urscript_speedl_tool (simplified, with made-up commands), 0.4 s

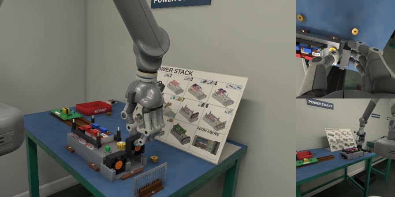R -12 283 691, -7 99 12, 79 13 -60, 20, tips 0 -20 174, 30 14 175, 0 23 178, -30 21 178. Base. Camera 391, 1 24 97, 100 -6 0

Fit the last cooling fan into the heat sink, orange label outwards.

speedl(in_tool([-0.002, 0.002, 0.006, 0.00, 0.00, 0.00]), a=5)
rq_move(246)
set_thumb([0.000, 0.000, 0.000])
set_index([0.000, 0.000, 0.000])
set_middle([0.000, 0.000, 0.000])
set_ring([0.000, 0.000, 0.000])
set_base([0.000, 0.000, 0.000])
